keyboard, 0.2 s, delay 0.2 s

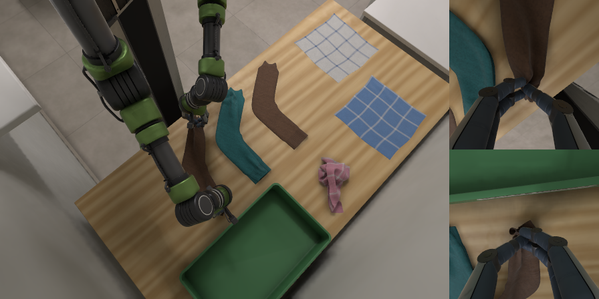R -8 915 121, 4 100 -5, -74 0 -67, 0, tips 0 -1 143, 12 1 145, -12 1 146. L -94 914 429, 5 100 -4, -99 5 16, 0, tips 0 7 146, 12 -6 147, -12 -4 147. Base. Camera 1750, 1 94 33, 100 -1 0

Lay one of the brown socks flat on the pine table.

R> d3 r19 w3 k1 l1 L> d3 r18 w2 k1 l1
